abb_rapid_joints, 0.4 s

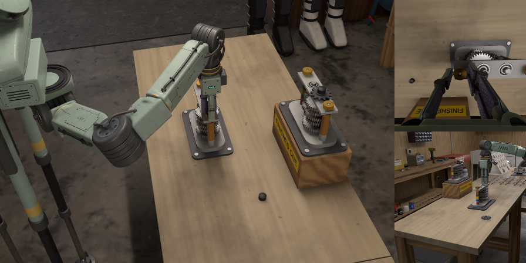R joints 65 106 -71 107 111 -102 50, 664 -61 155, 0 0 -100, 5 100 0, 34. Torso joints 606. Base. Camera 459 -1108 1054, 11 73 -68, 98 -19 -4
MoveAbsJ [64.7,105.6,-71.5,107.5,110.9,-102.1,50.3], vmax, fine, tool0;
g_MoveTo 33.8;
Set_torso [606.5];
Set_base [0.0,0.0,0.0];

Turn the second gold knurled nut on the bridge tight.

MoveAbsJ [64.8,105.8,-71.6,107.4,111.2,-101.9,-1.7], vmax, fine, tool0;
Set_base [0.2,-0.1,0.0];
